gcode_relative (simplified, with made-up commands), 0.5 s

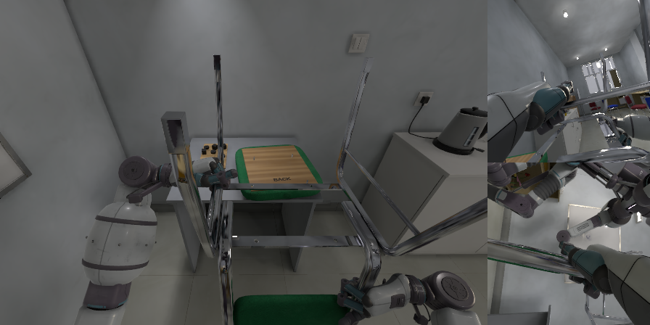R 506 -259 787, 62 70 -36, -61 71 34, 0, tips 85 118 98, 32 60 96, 7 51 70. L 614 30 1015, -20 -76 -62, -26 65 -71, 0, tips 71 -123 96, 32 -57 70, 7 -56 69. Base. Head 0 35. Camera 223 0 1401, 82 0 -58, 0 -100 0

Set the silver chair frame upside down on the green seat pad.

M100 (base) 97.7 -10.5 -0.1
